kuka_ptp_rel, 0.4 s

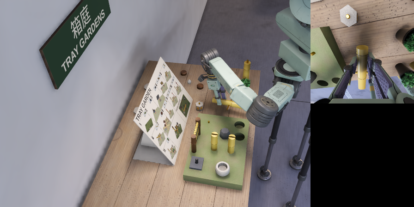R joints -42 109 73 128 56 101 -45, 500 -120 919, -16 16 -98, -71 -71 0, 25. Torso joints 590. Base. Camera 1095 949 2091, -18 -70 -69, -94 33 -10

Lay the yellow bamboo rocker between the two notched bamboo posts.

PTP_REL {A1 -6.86, A2 3.35, A3 -3.52, A4 -2.49, A5 3.05, A6 12.37, A7 39.48}
GRIP(0.0)
